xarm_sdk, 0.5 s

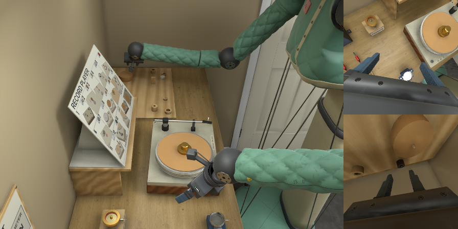R 887 -497 904, 20 -64 -74, 98 19 10, 44. L 565 514 1050, 37 -33 -87, -67 -75 0, 110. Base. Camera 640 1101 1790, 0 -79 -62, -100 -3 4
right.set_servo_cartesian([886.9, -496.8, 904.0, 172.4, 41.5, 96.3])
right.set_gripper_position(342)
left.set_servo_cartesian([565.2, 514.2, 1049.9, -180.0, -30.1, -41.7])
left.set_gripper_position(850)
base.move(0.0, 0.0, 0.0)

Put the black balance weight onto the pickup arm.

right.set_servo_cartesian([900.4, -529.7, 882.5, 180.2, 46.6, 109.5])
left.set_servo_cartesian([565.6, 513.5, 1050.1, -180.0, -30.1, -41.7])
